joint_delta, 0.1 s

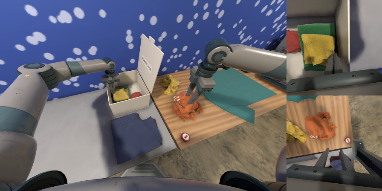R joints 92 55 -82 128 96 -96 -17, 474 -260 278, 0 0 -100, -100 0 0, 44. L joints 85 31 -102 75 86 -81 68, 701 262 91, -4 12 -99, -40 91 13, 3. Torso joints 748. Base. Head 0 49. Camera 135 -1 691, 66 0 -75, 0 -100 0

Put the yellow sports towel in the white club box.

L500499503496503501486498 B500500500 E500500
